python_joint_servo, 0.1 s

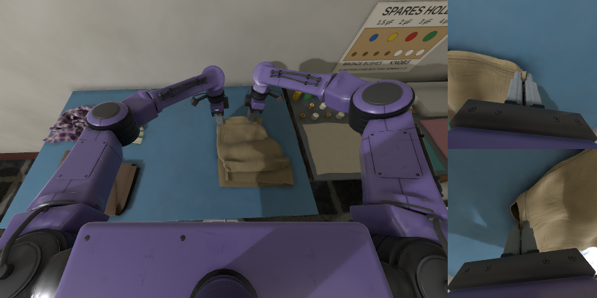R joints 97 20 59 65 -36 -81 -33, 584 -118 846, -13 13 -98, -99 -3 12, 7. L joints 82 10 86 58 -57 -96 -12, 575 16 844, -10 -11 -99, 99 3 -10, 9. Torso joints 736. Base. Head 0 62. Camera 114 0 1433, 47 0 -88, 0 -100 0
right.servo_j([1.693, 0.350, 1.029, 1.133, -0.629, -1.420, -0.577])
right.gripper.move(0.007)
left.servo_j([1.423, 0.176, 1.495, 1.017, -0.988, -1.667, -0.206])
left.gripper.move(0.009)
torso.move(0.736)
base.move(0.000, 0.000, 0.000)
head.move(0.000, 1.081)

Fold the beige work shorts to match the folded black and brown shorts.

right.servo_j([1.740, 0.368, 1.026, 1.174, -0.603, -1.446, -0.551])
right.gripper.move(0.004)
left.servo_j([1.457, 0.190, 1.494, 1.047, -0.954, -1.694, -0.180])
left.gripper.move(0.005)
